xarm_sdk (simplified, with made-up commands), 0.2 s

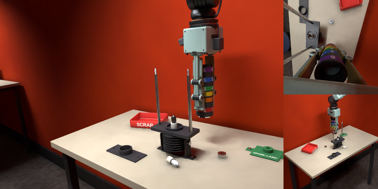R 993 166 161, -3 0 -100, 100 -1 -3, 57. Camera 296 -209 378, 70 67 -22, 67 -73 -9
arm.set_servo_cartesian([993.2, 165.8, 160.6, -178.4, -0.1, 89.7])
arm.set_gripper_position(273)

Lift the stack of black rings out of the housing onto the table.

arm.set_servo_cartesian([1014.0, 147.5, 112.6, -179.9, 0.1, 89.6])
arm.set_gripper_position(229)
